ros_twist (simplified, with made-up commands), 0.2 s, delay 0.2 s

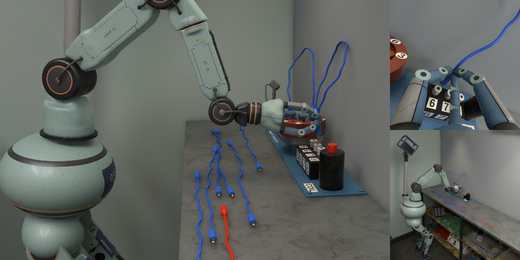R 650 -133 144, 99 -7 -13, -6 -100 6, 1, tips 0 -14 146, 3 2 147, -6 3 142. Base. Camera 331 -1282 432, 0 97 -25, 100 -1 -5

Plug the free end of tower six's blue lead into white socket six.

twist: {linear: {x: -0.006, y: 0.001, z: -0.003}, angular: {x: -0.01, y: 0.03, z: 0.00}}
gripper: {position: 0.028}
thumb: {thumb_x: 0.000, thumb_y: 0.013, thumb_z: -0.010}
index: {index_x: -0.010, index_y: -0.007, index_z: -0.018}
middle: {middle_x: 0.010, middle_y: -0.007, middle_z: -0.015}
cmd_vel: {linear: {x: 0.000, y: 0.000}, angular: {z: 0.00}}
